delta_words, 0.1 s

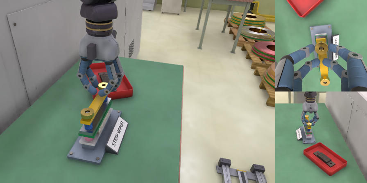R -80 307 486, -1 100 -1, 96 1 -26, 29, tips 19 -21 147, 18 23 147, -18 10 143, -18 -10 143. Base. Camera 433, 3 54 84, 100 -6 0

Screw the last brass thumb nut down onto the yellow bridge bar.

R right 8 up 1 near 1 ccw 27 open 6t500497500i500503500m500507502r500493502 B500500500
